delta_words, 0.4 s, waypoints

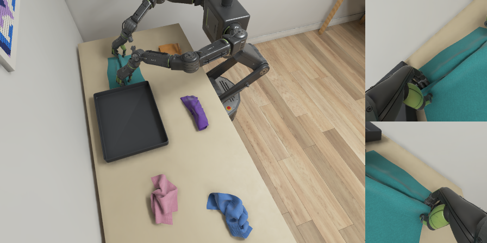R -411 1040 1154, 0 100 -7, -97 -2 -25, 17, tips 15 32 124, 21 63 125, 4 65 125, -13 61 122, -27 63 109. L -348 1041 932, -2 100 0, 96 2 26, 21, tips 15 -30 123, 21 -66 124, 4 -67 124, -12 -64 122, -28 -66 109. Base. Camera 1835, 0 85 52, 100 0 0

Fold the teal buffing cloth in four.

R down 6 tipaway 0 close 17t502516495i500491498m500496499r500499500l499498500 L down 5 tipaway 0 close 21t501483496i500509498m500507499r500504500l500504500 B500500500
